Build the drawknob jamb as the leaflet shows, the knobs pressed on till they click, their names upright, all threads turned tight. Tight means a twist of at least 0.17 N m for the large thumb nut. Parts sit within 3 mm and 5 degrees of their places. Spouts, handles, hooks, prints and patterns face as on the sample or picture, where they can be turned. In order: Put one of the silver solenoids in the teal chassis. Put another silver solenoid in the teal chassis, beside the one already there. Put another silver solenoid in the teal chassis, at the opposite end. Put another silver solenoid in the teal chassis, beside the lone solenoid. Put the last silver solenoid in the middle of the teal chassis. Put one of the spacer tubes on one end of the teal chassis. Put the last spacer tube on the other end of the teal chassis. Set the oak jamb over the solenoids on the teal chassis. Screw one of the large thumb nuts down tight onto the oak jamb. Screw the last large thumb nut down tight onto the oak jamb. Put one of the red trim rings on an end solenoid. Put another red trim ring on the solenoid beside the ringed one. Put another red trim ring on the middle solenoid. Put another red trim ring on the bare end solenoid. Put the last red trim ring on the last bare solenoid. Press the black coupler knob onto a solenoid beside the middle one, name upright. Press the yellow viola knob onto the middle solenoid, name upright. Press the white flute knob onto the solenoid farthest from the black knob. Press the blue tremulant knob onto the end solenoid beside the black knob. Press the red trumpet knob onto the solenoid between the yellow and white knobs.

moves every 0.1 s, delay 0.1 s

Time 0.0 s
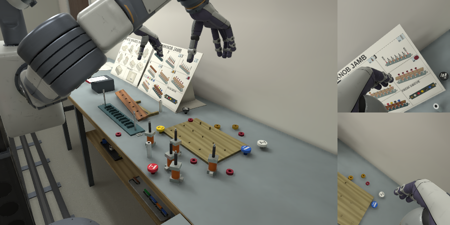C524 R525533423500600500581500558096t515488623i521606624m504606625r487607622l472604602e460518348 L478556537500600500419500442096t515512623i521394624m504394625r487393622l472396602e395531572

hold
R500498500 L500498500
R500494500e500493500 L500493500e500493500
R500487500e500486500 L500486500e500486500
R500479500e500479500 L500479500e500479500
R500474500e500475501 L499475500e500476500
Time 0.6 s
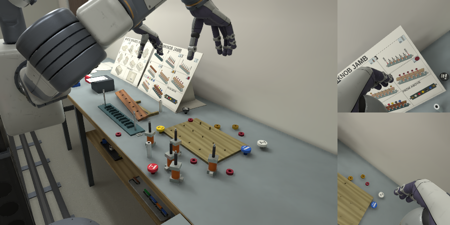C524 R525529423500600500581500558096t515488623i521606624m504606625r487607622l472604602e459513349 L478552537500600500419500442096t515512623i521394624m504394625r487393622l472396602e395527572

R500470500e499472502 L500470500e500473499
R500474500e500475501 L500474500e500476499
R500477500e500478500 L500477500e500478500
R500478500e500478499 L500479500e500478500
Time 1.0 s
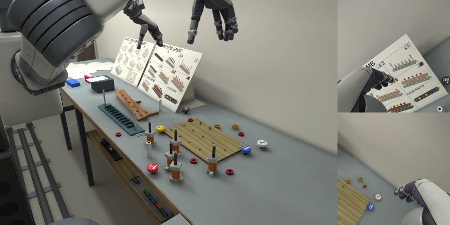C524 R525520423500600500581500558096t515488623i521606624m504606625r487607622l472604602e459505349 L478543537500600500419500442096t515512623i521394624m504394625r487393622l472396602e395519572

R500477500e500477500 L500477500e500477500
R500477500e500477500 L500477500e500477500
R500477500e500477500 L500477500e500477500
R500478500e500478500 L500478500e500477500
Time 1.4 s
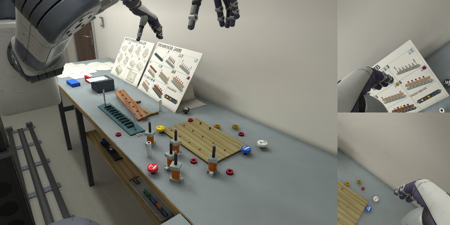C524 R525510423500600500581500558096t515488623i521606624m504606625r487607622l472604602e459494349 L478533537500600500419500442096t515512623i521394624m504394625r487393622l472396602e395508572

R500479500e500479500 L500479500e500478500
R500479500e500479500 L500479500e500479500
R500478500e500478500 L500478500e500479500
R500478500e500478500 L500478500e500479500
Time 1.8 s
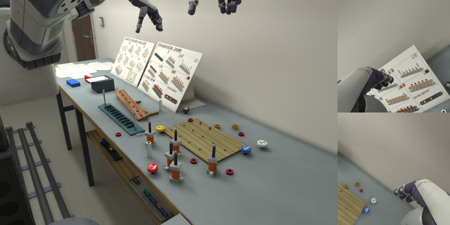C524 R525503423500600500581500558096t515488623i521606624m504606625r487607622l472604602e459488349 L478526537500600500419500442096t515512623i521394624m504394625r487393622l472396602e395502572

R500481500e501480499 L500481500e500480501
R500486500e501484498 L500486500e500482501
R500493500
hold
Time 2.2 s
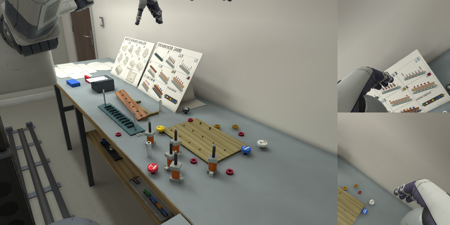C524 R525495423500600500581500558096t515488623i521606624m504606625r487607622l472604602e459480349 L478518537500600500419500442096t515512623i521394624m504394625r487393622l472396602e395494572

hold
hold
hold
hold
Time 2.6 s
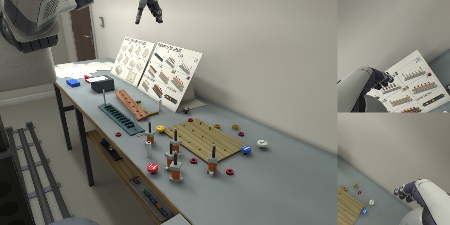C524 R525495423500600500581500558096t515488623i521606624m504606625r487607622l472604602e459479349 L478518537500600500419500442096t515512623i521394624m504394625r487393622l472396602e395493572

L500499500 B500503498
B500514488
B500530474
B500545461
B499552454
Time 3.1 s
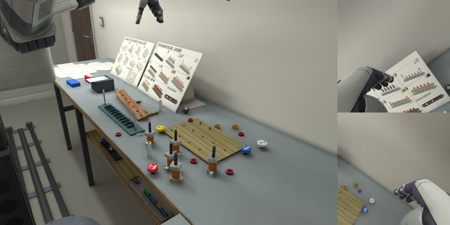C524 R522495421500600500583500556096t515488623i521606624m504606625r487607622l472604602e453479350 L479518536500600500417500444096t515512623i521394624m504394625r487393622l472396602e396493576

B497551456
B496540464
B497524479
hold
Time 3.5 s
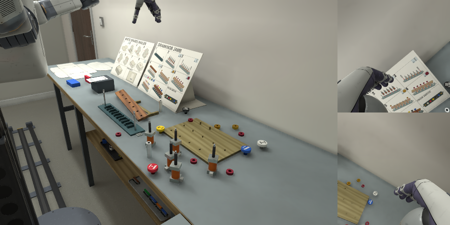C524 R502494421501600500590500545096t515488623i521606624m504606625r487607622l472604602e426480357 L474518541500600499410500455096t515512623i521394624m504394625r487393622l472396602e399493588

hold
hold
hold
hold
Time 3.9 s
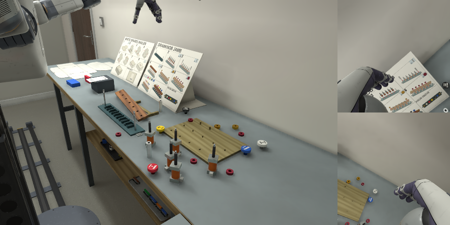C524 R504495418500600500590500544096t515488623i521606624m504606625r487607622l472604602e426479357 L476518539500600500410500456096t515512623i521394624m504394625r487393622l472396602e400493588

hold
hold
hold
hold
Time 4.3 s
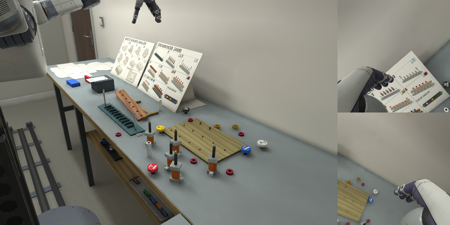C524 R503494420500600500590500544096t515488623i521606624m504606625r487607622l472604602e426479357 L475518540500600500410500456096t515512623i521394624m504394625r487393622l472396602e399493588

hold
hold
hold
R500501499
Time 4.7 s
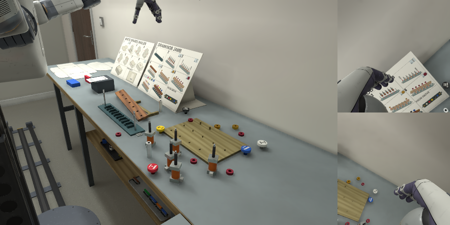C524 R503495419500600500590500544096t515488623i521606624m504606625r487607622l472604602e426479357 L476518539500600500410500456096t515512623i521394624m504394625r487393622l472396602e399493588

R502503496
R503505492501500501500e498504497
R504507489502500501500e497505496
R504509487502499502500e496507495
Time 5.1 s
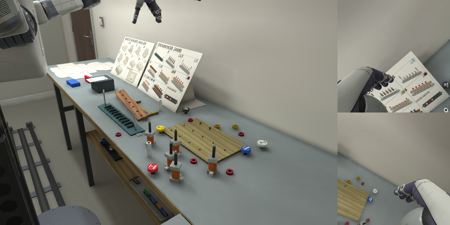C524 R504495418500600500590500544096t515488623i521606624m504606625r487607622l472604602e426480356 L476518540500600500410500456096t515512623i521394624m504394625r487393622l472396602e399493588

R505511485503499502500e497510494
R506514483503499502500e497511494
R507517481504499502500e497514493
R507521480504498503500e497516493
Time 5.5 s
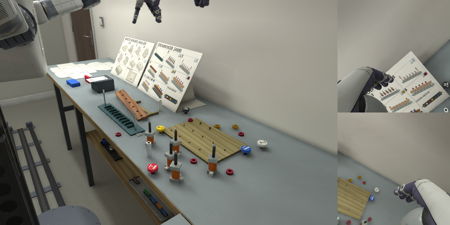C524 R505499413497600504589501545096t515488623i521606624m504606625r487607622l472604602e425484354 L476518540500600500410500456096t515512623i521394624m504394625r487393622l472396602e399493588

R507523480504497503500e498517493
R508526480504497503500e498518493
R508529482505496503500e498520493
R509532484505496503500e502521495
